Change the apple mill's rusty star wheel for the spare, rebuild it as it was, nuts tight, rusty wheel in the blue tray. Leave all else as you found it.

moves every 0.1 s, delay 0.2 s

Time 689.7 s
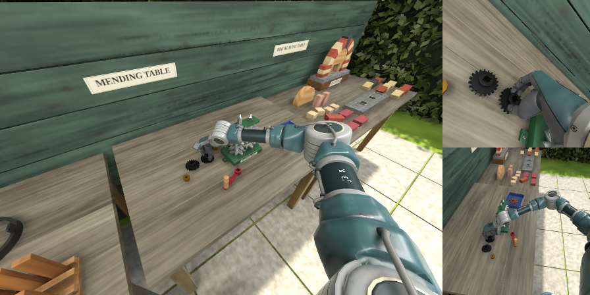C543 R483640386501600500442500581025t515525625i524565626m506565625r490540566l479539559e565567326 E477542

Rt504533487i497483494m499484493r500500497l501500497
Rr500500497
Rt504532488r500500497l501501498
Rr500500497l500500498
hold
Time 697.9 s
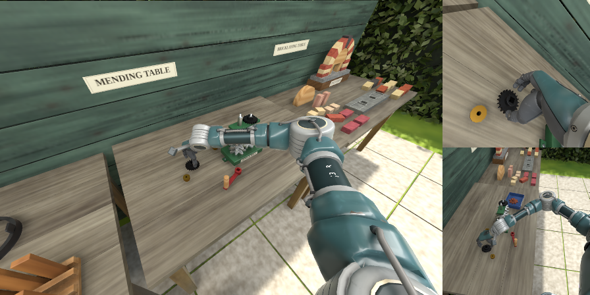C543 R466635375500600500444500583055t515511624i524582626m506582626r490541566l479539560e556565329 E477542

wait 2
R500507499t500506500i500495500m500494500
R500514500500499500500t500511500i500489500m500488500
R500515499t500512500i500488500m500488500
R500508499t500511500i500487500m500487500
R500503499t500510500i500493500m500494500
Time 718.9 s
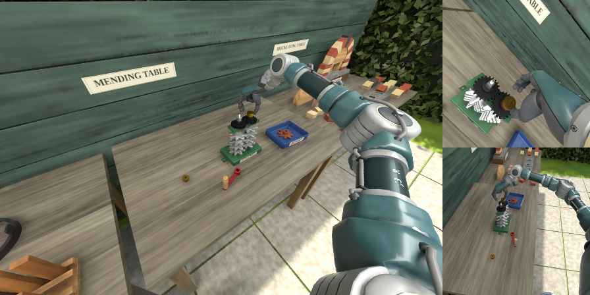C543 R528590404500600500425500566049t508514624i523578626m506579626r490540566l479539559e582552317 E477542

R484500489t506505500
R505500489t503505500
R521499492t500503500
R527499499
R523500506
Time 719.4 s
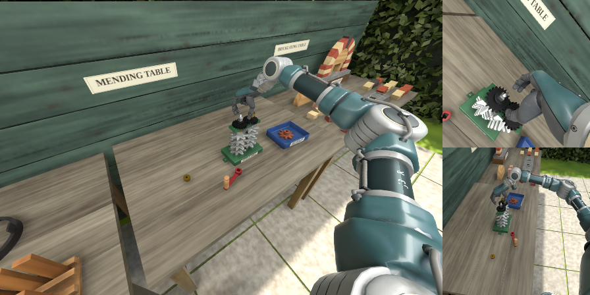C543 R526590400500600500424500566049t517514624i523578626m506579626r490540566l479539559e585553315 E477542

R513500506t499501500
hold
hold
hold
R494498504
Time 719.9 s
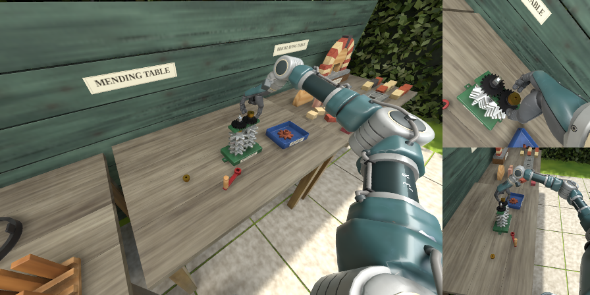C543 R532591402500600500424500565048t515515624i523578626m506579626r490540566l479539559e586553315 E477542

R487498508
R478499504
R476499495e493497504
R479499488t501506500e500498500
R488499486t501509500e505499497
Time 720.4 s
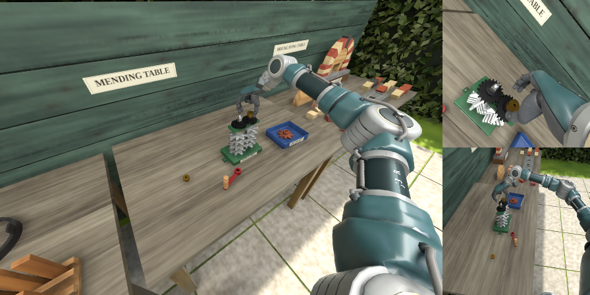C543 R525590404500600499424501566055t514508624i523578626m506579626r490540566l479539559e582553318 E477542

R505500488e510500494
R518500493t500501500
R524499501t500499500
R522500507
R513500506
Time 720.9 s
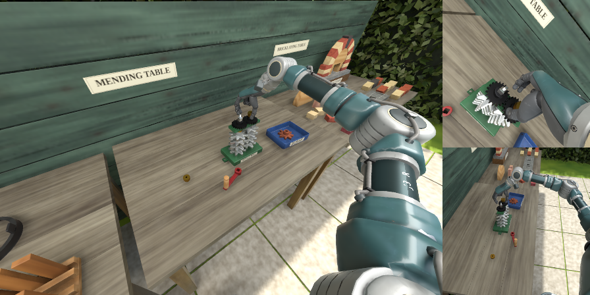C543 R528590400500600500424500566047t515516624i523578626m506579626r490540566l479539559e586553315 E477542

hold
hold
hold
Rt500503500i500497500m500497500
R500499499t500508500i500491500m500491500
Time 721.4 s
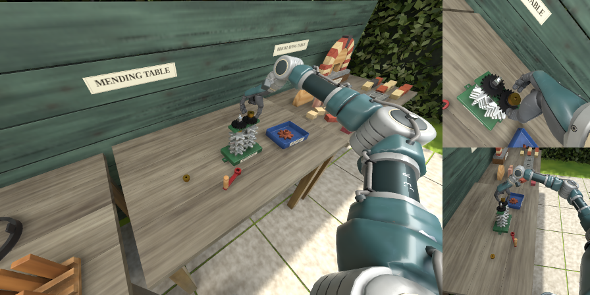C543 R532590402500600500424500565048t515515624i523578626m506579626r490540566l479539559e586553315 E477542

Rt500512500i500488500m500488500
Rt500511500i500487500m500487500
Rt500510500m500489500
Rt500501500i500499500m500499500
Rt501516495i499492497m500492496r500500499l500500499
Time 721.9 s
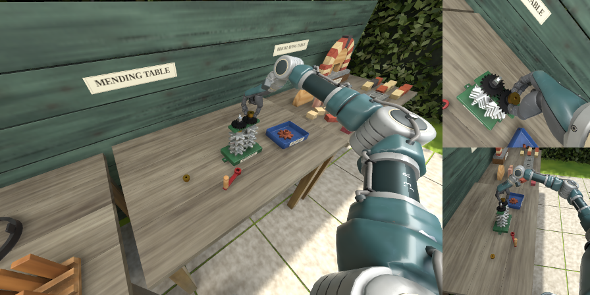C543 R532590402500600500424500565024t515526625i524565626m506566627r490540566l479539559e586553315 E477542

Rt503532487i498484494m499485492r500500497l500500497
Rt505543478i497478491m499478488
Rt505541479r500500497
Rt505542478i496477491m498476488r500500497l501501498
Rl501501498
R499499498500502500500i495478491r500500497l501501498
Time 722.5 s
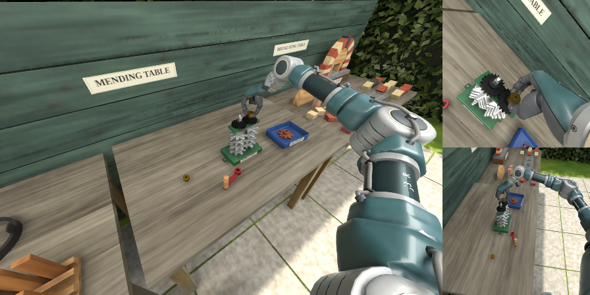C543 R532591402500600500424500566020t516529624i525563625m509565625r490540563l479539556e586553315 E477542

R499499498500512500500t506542479i495479492r500501497l500500498
R499499498500524500500t506540480i495481492m495478489l500500498
R500499498500531500500t506539482m495478490r500501497l500500498
R500499499500532500500t506537483i496482493m498479490l500501498
R500499499500532500500t505537483i498480492m502480491r500501498
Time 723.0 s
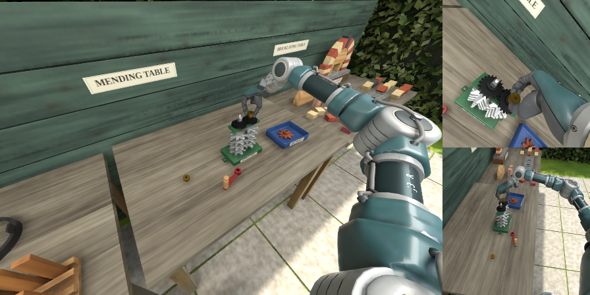C543 R532591402500600499441501580020t515529624i524563625m505565625r490541559l479540553e588552313 E477542

R499499499500532500500t503538482i498479492e497492501
R499499498500533500500
R499499498500532500500t502537483i497480493m500481491r499502499
R499499498500527500500
R499499499500522500500
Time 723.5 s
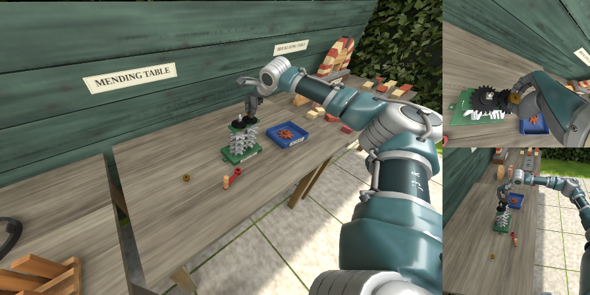C543 R532590402500600500493500600020t516529624i524563625m504564625r490542556l478541551e587549314 E477542

R500499499500519500500t505535484i496482492
R500499498500519500500t506534485i496483493m501482491
R500499498500519499500t507533486m501482492
R500499498500518499500t508534486
R500499498500514500500t508535485i496482493m501481491
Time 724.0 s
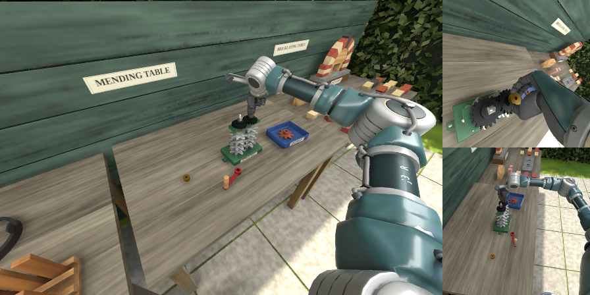C543 R532590402500600500531500595019t512529624i525563625m504564625r489543556l478541551e582548317 E477542

R500499498500510500500
R500499498499507500500
R500499498499506500500t510534485
R500499498500506500500
R500499498500507500500e494497503
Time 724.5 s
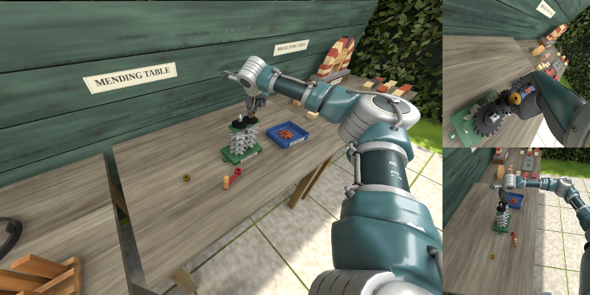C543 R532590402500600500549500587020t511529624i525562625m506565626r489543556l478541551e578547319 E477542

R500499498500507500500
R500499498500507500500
R500499498500506500500t512534485m499481491
R500499498499507500500
R501499497499507500500t514534486
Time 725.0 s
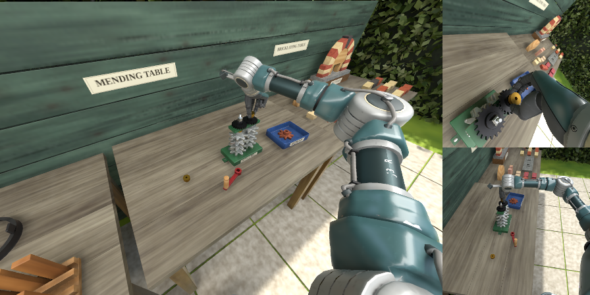C543 R532591402500600501558499581020t510529623i525562625m506565626r489543556l478541551e576546321 E477542

R501499497500507500500
R500499498500498500500t516534486m499480491
hold
Rt517534485
hold
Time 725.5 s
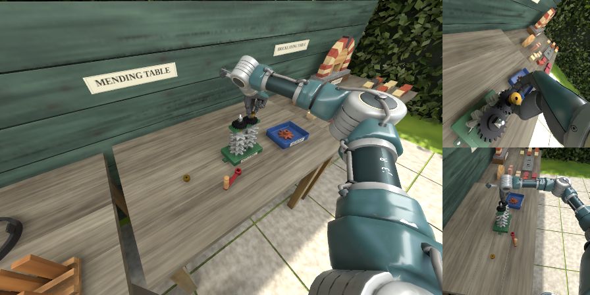C543 R532591402500600500561499579020t510529624i526562625m507566626r489543556l478541551e575547321 E477542

hold
Rt510520494i497490497m499488496
R500498498t501502500i500499500m500499500
Rt500499500i500501500m500501500
Rt500499500i500502500m500501500
Rt501498500i499502500m500501500
R499497498t501498500i499502500m500502500
R499490498t503493499i499508499m500507499r500499502l500499502
R497483497t503489500i499514499m500511499r500498506l500499503
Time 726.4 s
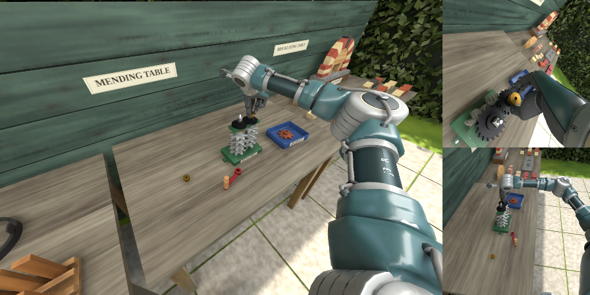C543 R532590402500600500561500579026t510526624i526565626m507568626r489543556l478541551e575547321 E477542

R494478490500499500500t503488500i498516499m500512499r500499504l501497504
R491479481500498500500t502492501i499509500m500507500r501497504l501499505
R486485468500497500500r501498504
R481494459500497500500t501499500i500500501e510497494
R478504453500497500500t501500500r500500502l500500502e510499494
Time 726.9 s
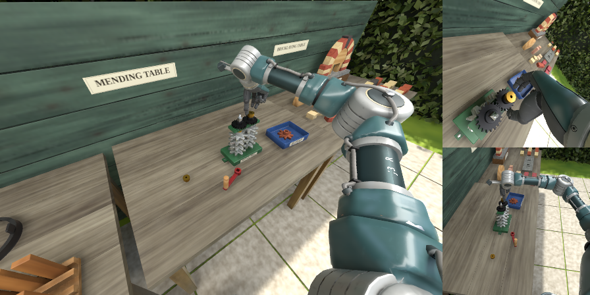C543 R530582397500600500559500580053t514513624i524582625m507581625r490540562l479539556e576544320 E477542

R477511452500496500500r500500502
R478518453499495499500r499501501
R479521455499495499500r499501501
R479524456499495500500r500501501
R480526457499495500500
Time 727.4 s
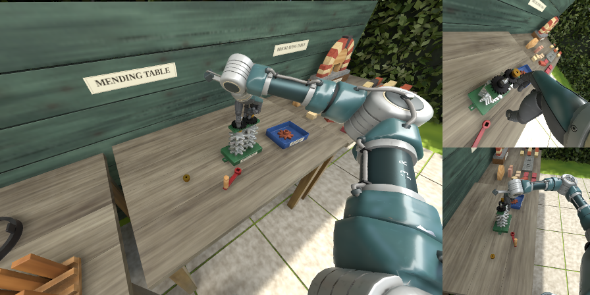C543 R519586375501600500554499584054t515512624i524582626m507581625r490540565l478539559e580545318 E477542

R481530459499495500500e499507502
R481533461500495500500
R483537464500495500500
R485540468499496500500
R488541475499497500500
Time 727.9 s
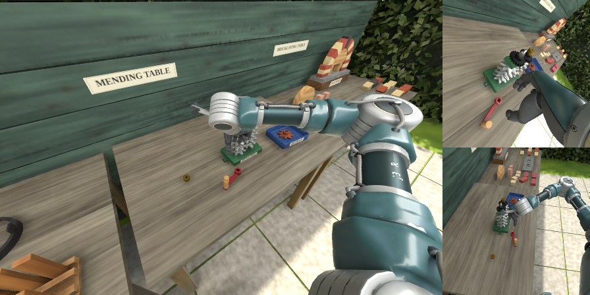C543 R509601354501600501546499589054t515512624i524581626m507581625r490540566l478539559e578550320 E477542

R490540481500498500500e491515506
R494533489500498500500
R497522494
R500511497
hold
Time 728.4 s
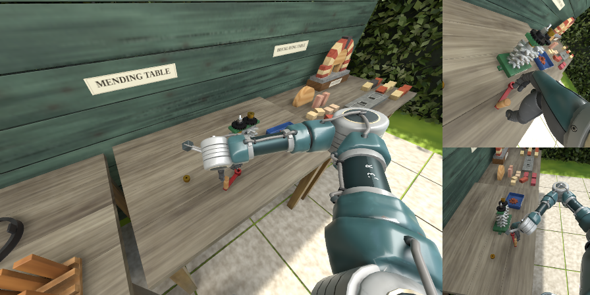C543 R504622345501600500542500591054t515512624i524581626m507581625r490540566l478539559e575558322 E477542

hold
R499499499
hold
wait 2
R499515499500499500500t500506500i500494500m500494500
R499528499t500511500i500489500m500489500
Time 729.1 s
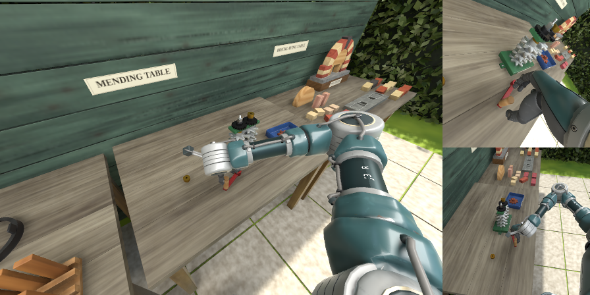C543 R504623345501600500542500591054t515512624i524581626m507581625r490540566l478539559e574559322 E477542

R499529499500499500500t500512500i500488500m500488500
R499517500500499500500t500511500i500487500m500487500
R499508499t500510500i500486500m500487500
Rt500510500i499493500m500492500
Rt500509500i499493500
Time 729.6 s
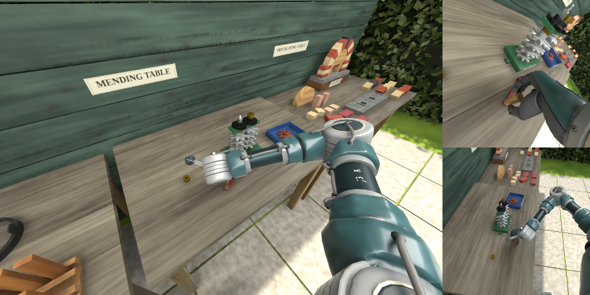C543 R504634345501600499540500592021t515527625i524564626m507564626r490540566l478539559e573564323 E477542

Rt500502499i499498499m499498498
Rt501506497i499496498m499495497r500500497l501500498
Rt501508496i499496497m499493496
Rt501511497i499494499m500492498r500500497l501501497
Ri500494499r500500497
Rl500500498
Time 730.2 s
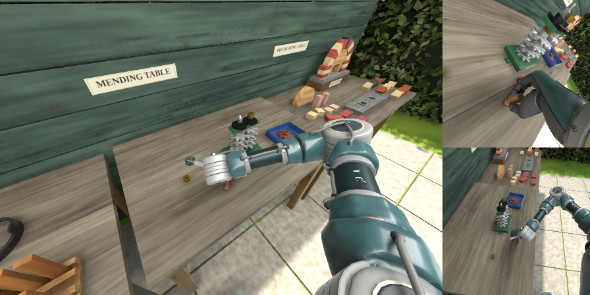C543 R504634345501600499540500592014t515531624i523559625m506561625r490540563l479539557e573564323 E477542

Rr500500497l500500498
Ri499496498r500500497l500500498
hold
Rr499501497l500501498
hold
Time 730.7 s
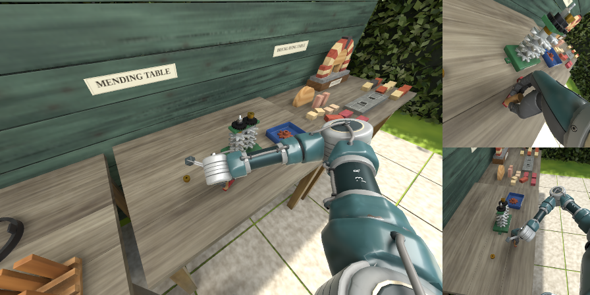C543 R504634345501600499540500592014t515530624i524558625m507560626r491540559l479540554e573564323 E477542

hold
R500498499501500500500r500501499l500501498
R500493498503500499500
R499487498505500497500e495493503
R498480498506500496500r500501499
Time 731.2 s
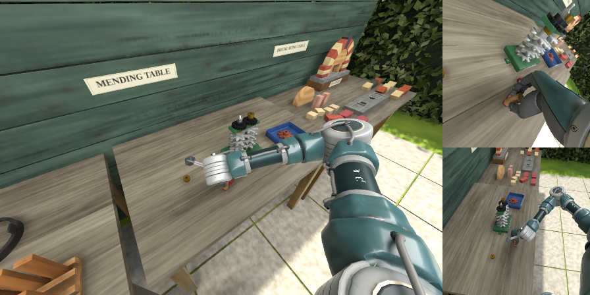C543 R504633345501600501540499592014t515530624i524558625m507560626r490542557l478542551e573564323 E477542

R498474499505501496500
R499463502503502498500t500512496i499494498m499492496r500501499
R498454506501504499500t500514495m499491495
R498448512500506499500t500515495i498493498m499490495e499473500
R496447516500507499500m500490495e495461500
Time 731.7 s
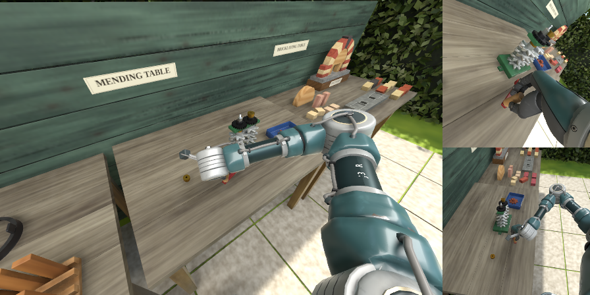C543 R504617346506600507542491590013t515531624i524558625m506561626r490543556l478542550e571556324 E477542

R496447520500508500500e490454498
R495448522501509500500e488451496
R496450524501510499500e485450493
R495451526501510499500e483452491
R495452528501509500500e483464493
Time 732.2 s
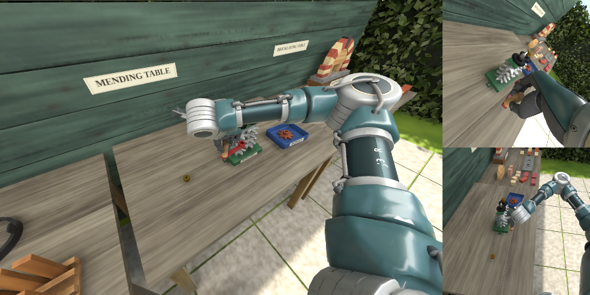C543 R502591357507600506555491583013t515532624i523558625m506561626r490543556l478542550e566534322 E477542

R495454530500508500500e481470494
R495459532500507499500e479475495
R494464531501506499500e478482497
R495475527501504500500e482493501
R497488521501503500500e487500503
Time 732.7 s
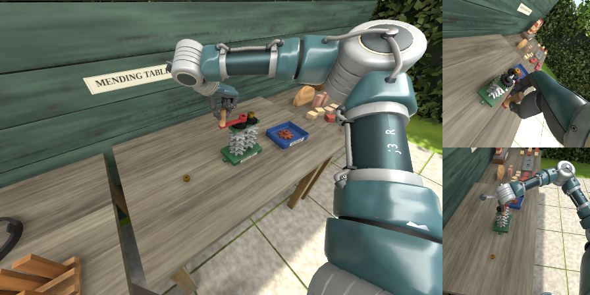C543 R500570373509599505566491574013t515532624i523558625m506561626r490543556l478542550e556518319 E477542

R498502514501502500500e491504504
R498510507e494506504
R499508502
hold
hold
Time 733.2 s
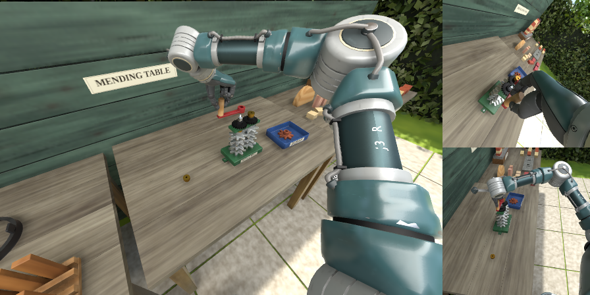C543 R499569380509599505569490572013t515532623i523558625m506561626r490543556l478542550e552519321 E477542

hold
R499499498
hold
hold
R498503498501500498500
R498507498502499496500t500513496m499489494
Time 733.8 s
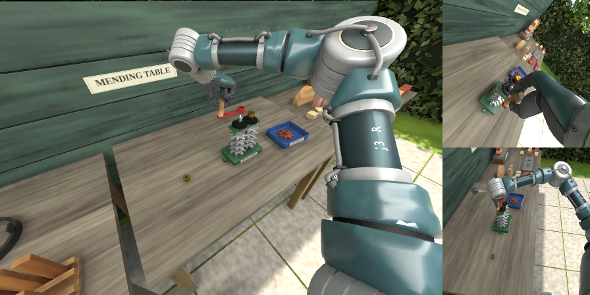C543 R499569380509599505569490572013t515532623i523558625m506561626r490543556l478542550e552519321 E477542

R497511498502498496500
R497511498501498497500
R498512498500498499500
R499511498
R500511499500500501500
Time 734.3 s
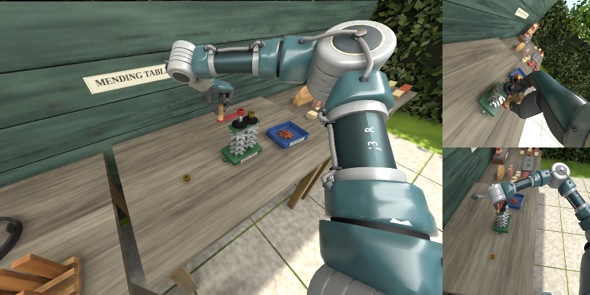C543 R499575380513599507566486574012t515532624i523558625m506560626r490543556l478542550e551521322 E477542

R500510499
R501510499500500501500
R501508499
R501506499
R499504498501500498500
